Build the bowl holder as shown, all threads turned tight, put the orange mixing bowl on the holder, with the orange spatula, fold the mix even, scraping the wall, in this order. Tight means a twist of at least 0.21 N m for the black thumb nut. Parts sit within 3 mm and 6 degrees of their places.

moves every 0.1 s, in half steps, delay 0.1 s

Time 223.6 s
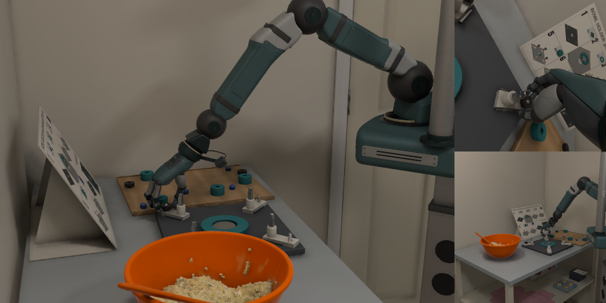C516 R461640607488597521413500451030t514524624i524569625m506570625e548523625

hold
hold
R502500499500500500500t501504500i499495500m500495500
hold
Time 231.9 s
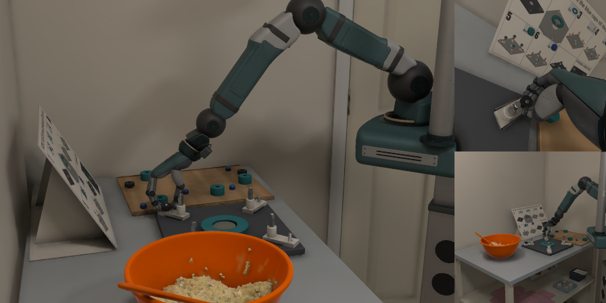C516 R460640607499599485400500502021t508529624i525565625m505565625e548523628

Ri500504500
Rt502498500i500501500
Rt501499500m500499500
R501496502t503498500i499500500m501500500
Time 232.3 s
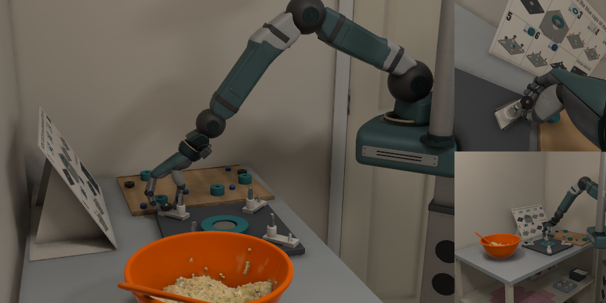C516 R460640607500599485400500502029t509525624i525569625m505568625e548523628

R500486500t504499500
R500470500t504499501m501501501
R501448502t503500501m501501501
R506436510500502500500i500501500m501502500
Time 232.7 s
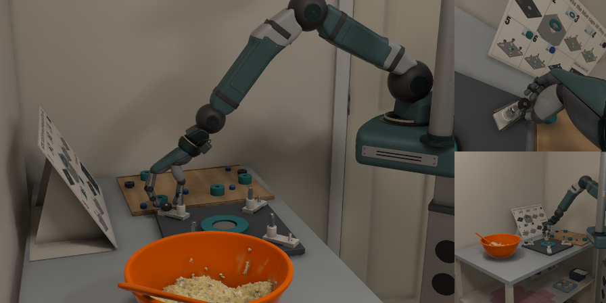C516 R460636607500599485400500502030t513523624i524569625m506569625e549521628

R521446534502504499500
R537468559503506501500t501500500i500501500
R551486581504508500500m500501500
R557496592504510500500t501499500i500501500
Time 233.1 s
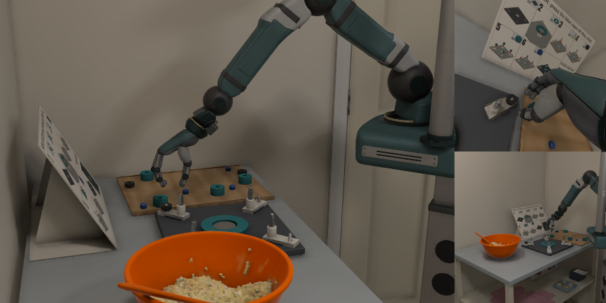C516 R466627616498599486400499506032t514524624i524570625m507570625e555512631

R560500597506510499500
R562502598506510499500t500498500i500502500m500501500
R562502598506512499500t500499500
R562500598506514499500t500499500m500502500
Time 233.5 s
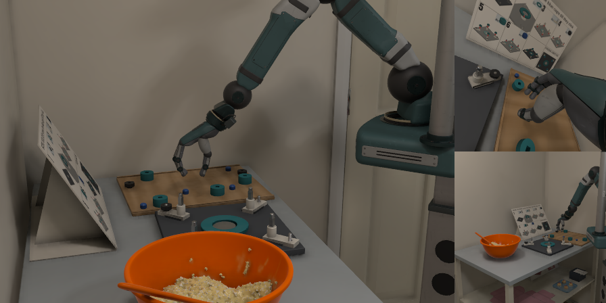C516 R478626635498600490401499513034t515522624i524571625m507571625e561505639

R560500599506514499500t500499500
R561500601505514497500i500501500
R561502601505516497500t500499500
R559500602505518497500t500498500m500501500
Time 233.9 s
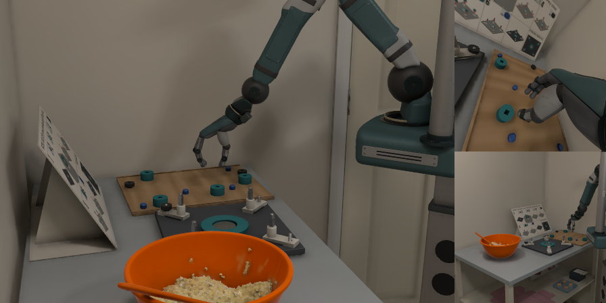C516 R491626655498600494403499524036t515522624i524572625m507573625e567501647

R561500601505518497500
R561500601506518499500i500501500m500501500
R561502601506518499500
R557508594505518497500
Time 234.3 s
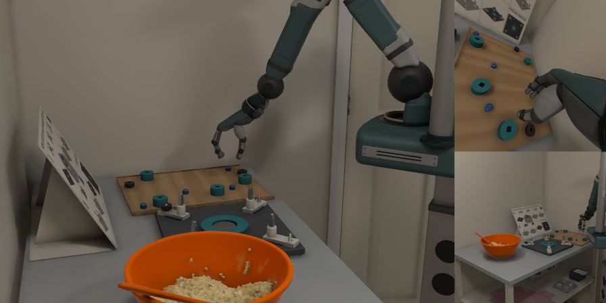C516 R503627675498600498407499536038t515520624i524573625m507574625e573498655

R544524574503514498500
R529540550503510498500
R515542528
R507532515
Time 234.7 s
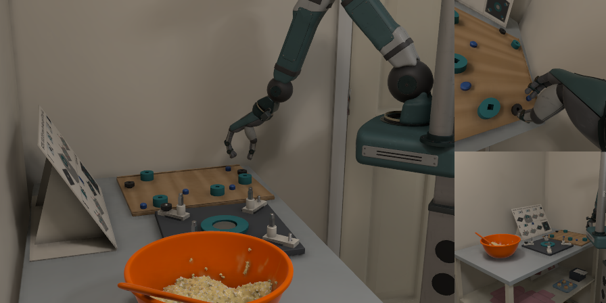C516 R511632688500600500410500544039t515520624i524574625m507574625e573499662

R504516507
hold
R501500502
hold
hold
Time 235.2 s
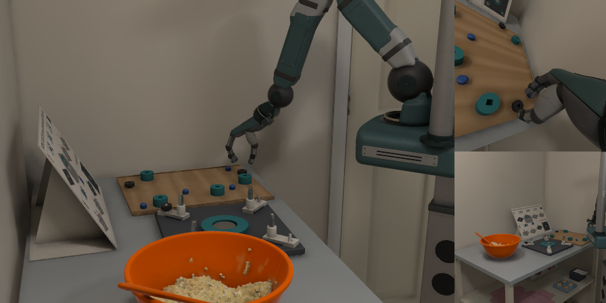C516 R512635690500600500410500545039t515520624i524574625m507574625e571502664

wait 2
R500510500
R498522501
R498532501
R500538500
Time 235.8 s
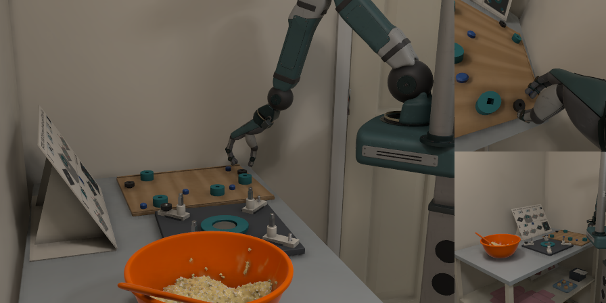C516 R512638690500600500410500545039t515520624i524574625m507574625e569503665

R500532500
R500520500
R500510500
hold
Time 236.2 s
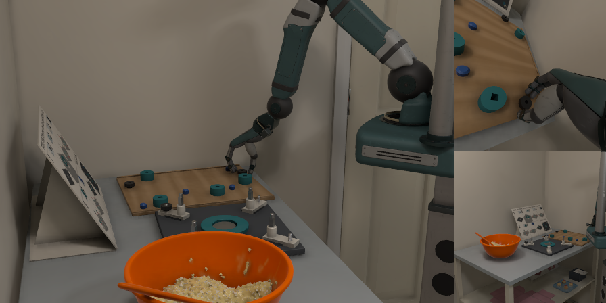C516 R512644690500600500410500545039t515520624i524574625m507574625e565508667

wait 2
Rt500506500i499495500m500496500
hold
Rm500496500
Rt500505500i500495500m500496500
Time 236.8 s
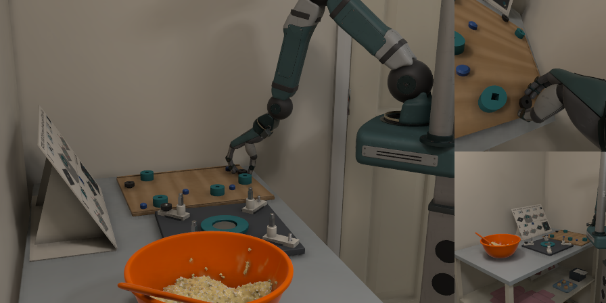C516 R512644690500600500410500545032t515524624i524570625m507571625e565508667

Rt500504500m500496500
Rt500504500i500495500m500496500
Rt500499500i500501500m500495500
Rt500503499i500499500m500499500
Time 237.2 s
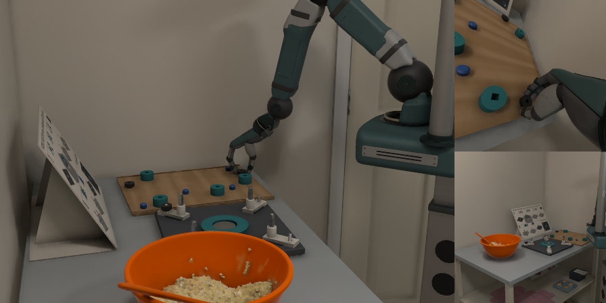C516 R512644690500600500410500545025t515527625i524567626m507567625e565508667

Rt501507498i500497499m500499499
Rt501509498i500496499
Rt501506499
Rm500498499
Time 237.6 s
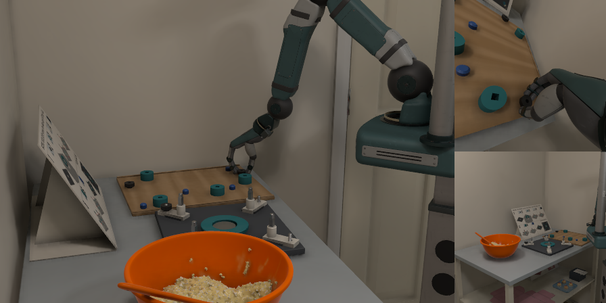C516 R512644690500600500410500545024t515528624i524567625m507567625e565508667

hold
hold
R500488500
R501474497
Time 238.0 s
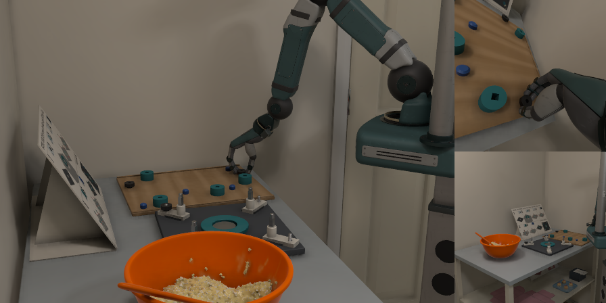C516 R512644690500600500410500545024t515528624i524567625m507566625e565508667

R501452494
R503440489499498498500
R506444468499494498500
R509458443500488500500
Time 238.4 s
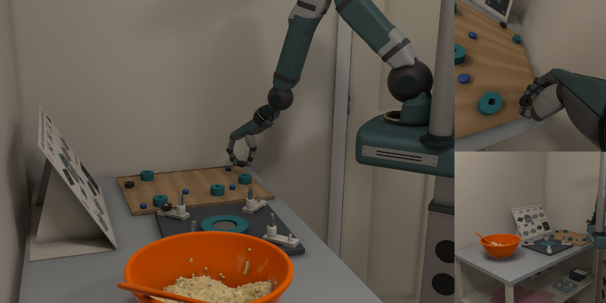C516 R512636688500600500410500544024t515528624i524567625m507566625e571502664

R514478416500482500500
R518492397500478500500t500507498
R519498387500474500500i499496499
R518500382500472500500t500508498m500497499
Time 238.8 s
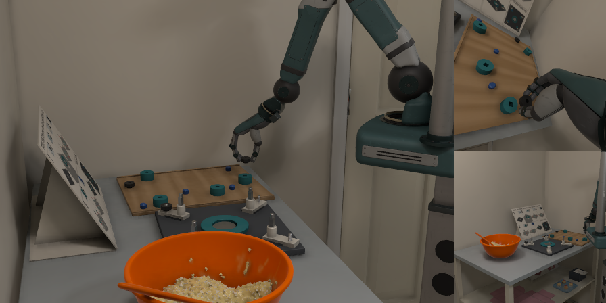C516 R515630673500600500406500533024t515528624i524567625m507566625e576496656

R518500382499472498500i499495499
R518500382499470498500
R517500381498470501500t501508499
R519500380498468501500
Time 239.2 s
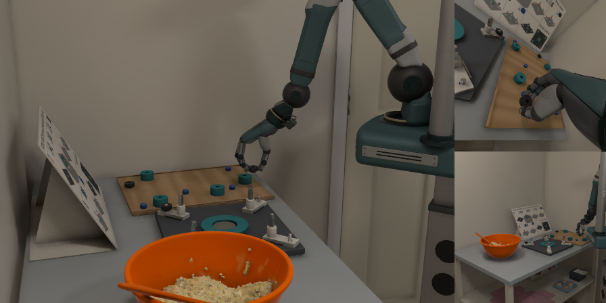C516 R519630650500600501401500513023t515528624i524567625m507566625e577494646

R519500380497468499500
R521500379499466498500
R521500379497466499500
R520500377498466501500
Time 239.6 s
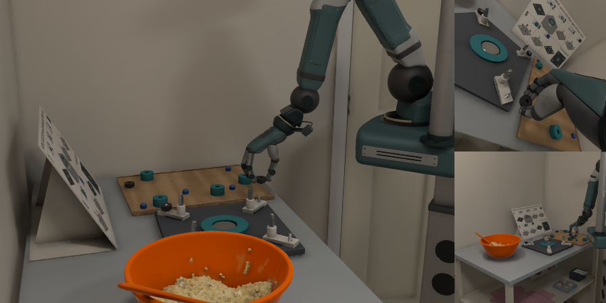C516 R523630624500600501401500487023t515528625i524567626m507566625e578493633

R520500377498466501500
R521500379497468499500
R521500379497468499500
R521500379497468499500
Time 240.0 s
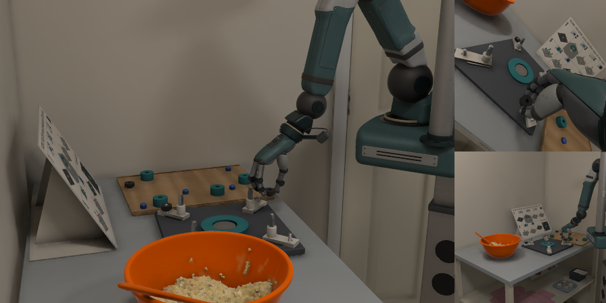C516 R527630604500600501406500466023t515528625i524567626m507566625e579493626

R523500379499470498500
R523500379499470498500
R523500379498472501500
R522502385498474501500
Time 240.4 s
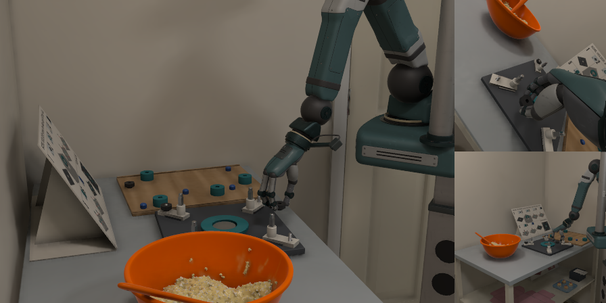C516 R531630580500600501415501447023t515528625i524567626m507566625e581495616

R519516413497482499500
R512526443497490499500
R507522470499494498500
R504508488t501506498i499497499m500499500
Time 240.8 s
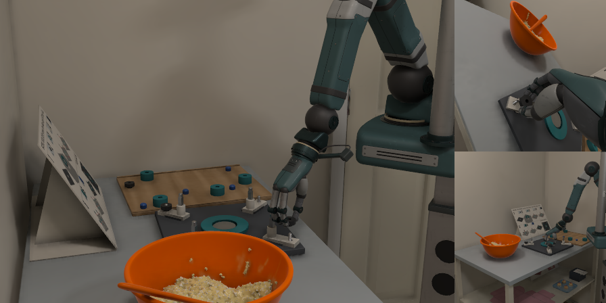C516 R534632563500600500423500436023t515528625i524566625m507566624e581499607

hold
R502500499498500501500
Ri500496499
hold
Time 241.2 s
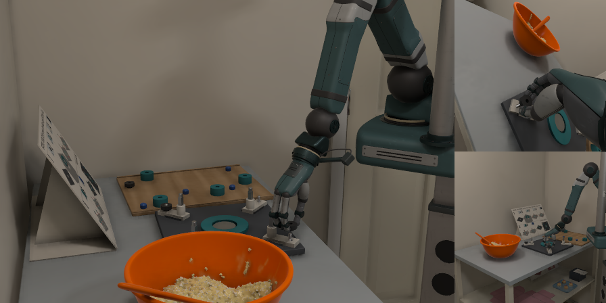C516 R534633561500600500424500435024t515528624i523567625m507566625e580500606

hold
R501506502
R501512502
R500518500
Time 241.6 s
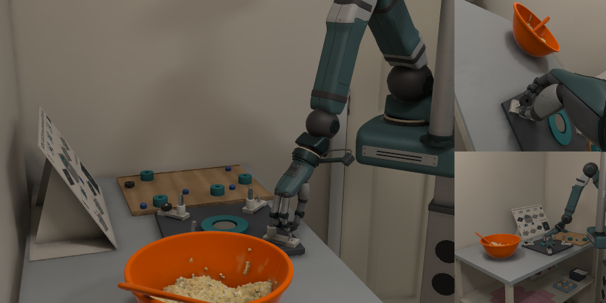C516 R534634561500600500424500435024t515528624i524567625m507566625e580500605

R498518501
R500518500
R500516500
hold
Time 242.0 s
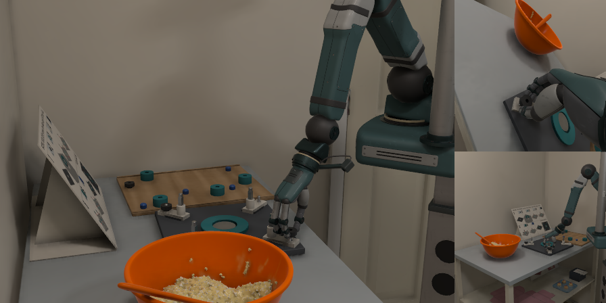C516 R534638561500600500424500435024t515528624i524567625m507566625e578503603

R500502500
hold
Rt501507499
Rt501508498i499496499m499498499
hold
Rm500497499
Rt501506499i500497499m500499500
hold
Rt502506499
Rt502508498i499496499m500497499
Rt503515496i499492498m500494498
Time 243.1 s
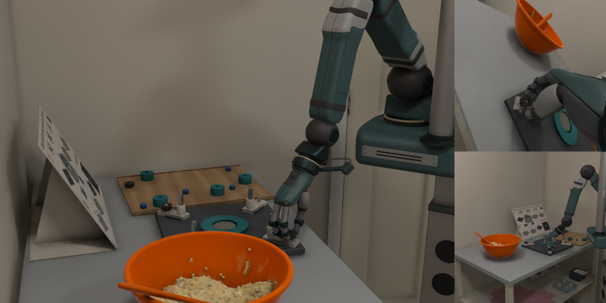C516 R534639561500600500424500435023t515528624i524566625m506566625e577503603

Rt503524492i498488497m500490496
Rt504530489i498485496m500487495
Rt503524492i498488497m500490496
Rt501508498i499496499m500497499
Rt501498500i500502500m499502500
Rt501496500i500504500m499504500
Ri500504500m500504500
hold
Rt500499500i500500499
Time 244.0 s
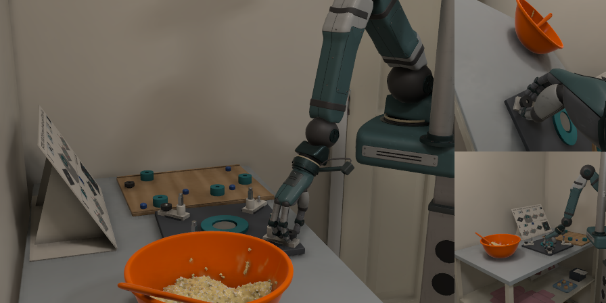C516 R534639561500600500424500435028t514525624i524569625m506568625e577503603

Rt500498500i501500500
Ri500501500m500501500
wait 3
R499500498t501497500i500503500m500503500
R496500498t501494500i500506500m500506500
R495500496
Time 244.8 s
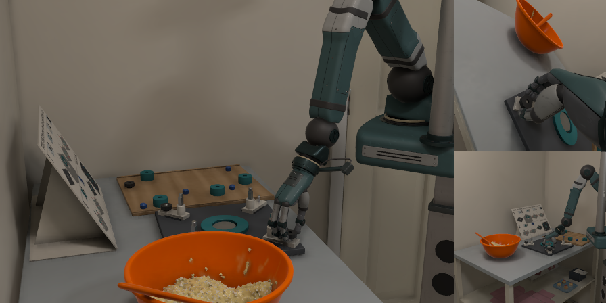C516 R534639561500600500424500435033t515523624i524571625m506571625e577503603

R495500496t500494500i500505500m500505500
R495500496t500495500i500504500m500504500
R494500494
R493500481500498500500
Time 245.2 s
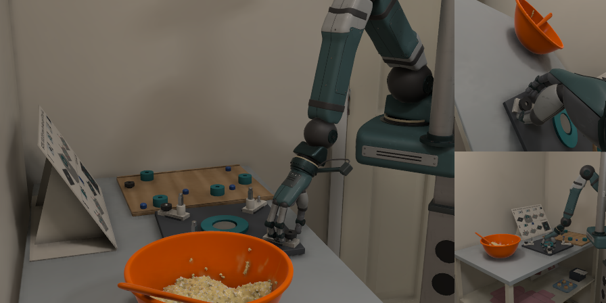C516 R533639560500600500424500435047t515516624i524578625m506578625e577504603

R492502468500496500500
R492502468500496500500
R489500471500496500500t500504500
R486498478t500508500
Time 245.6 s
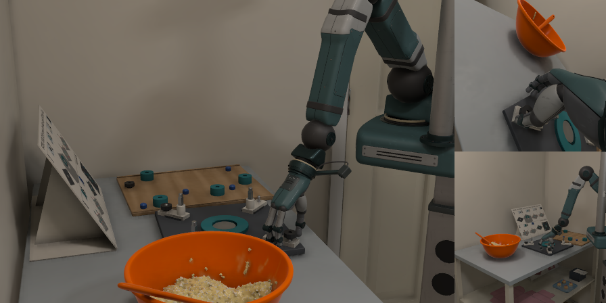C516 R532639556500600500426500433057t515508624i524579625m506579625e576505601

R479498482498500501500t499511500
R473500491498502501500t497513500
R471500499498504501500t494514499
R476500510500504500500t491512499
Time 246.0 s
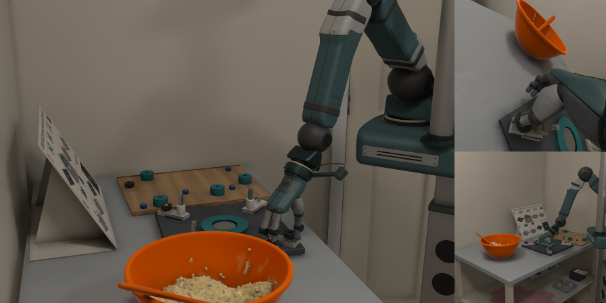C516 R528639552500600500425500434052t524513624i524579625m506579625e575507600

R481500519500504500500
R490500522500504500500t489500500
R499502524500504500500t492496500
R506502525t495493501
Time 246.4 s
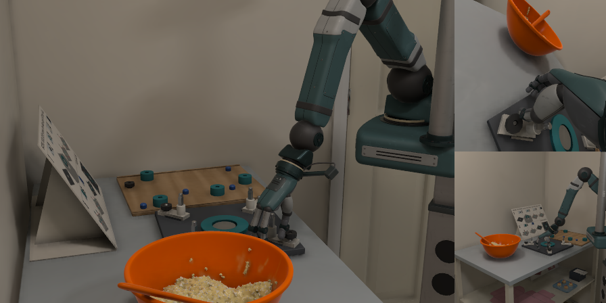C516 R524639555500600500423500436040t514524623i524579625m506579625e573507601

R514500522t498492501
R520500516t501491501
R521498508500498500500t503492501
R523500500500496500500t505493500
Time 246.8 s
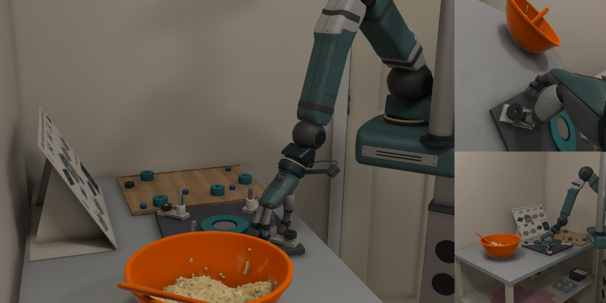C516 R526639559500600500422500437046t508518624i524579625m506579625e574506603

R522500491500496500500t507494500
R520500483500494500500t509497500
R512500478500494500500t510500501
R503500475t509504501
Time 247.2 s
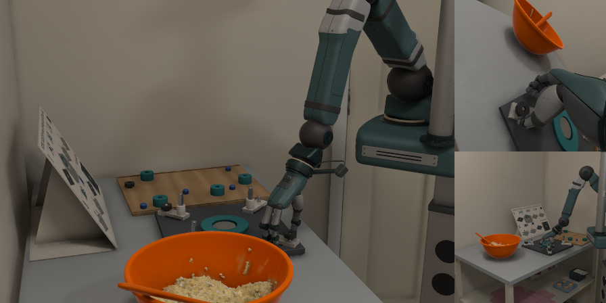C516 R531639558500600500425500434056t510509624i524579625m506579625e576505602

R496500474500498500500t507506501
R488498477t503508500
R480498484t500508500
R476498492498502501500t497508500
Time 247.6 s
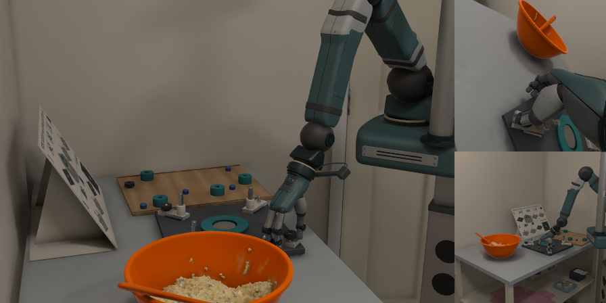C516 R531639553500600500426500433055t521510625i524579625m506579625e576506600

R476500499498504501500t495507500
R478500509500504500500
R480500517500504500500t491502499
R489502524500504500500t490498499
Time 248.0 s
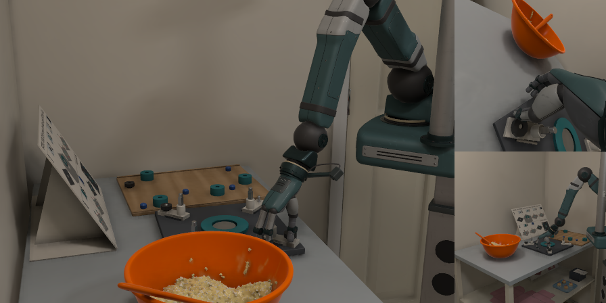C516 R526639553500600500424500434045t524519625i524579625m506579625e574507600

R497502525500504500500t489495500
R507502526t491491500
R513502525500502500500t494489501
R521502518t497488501
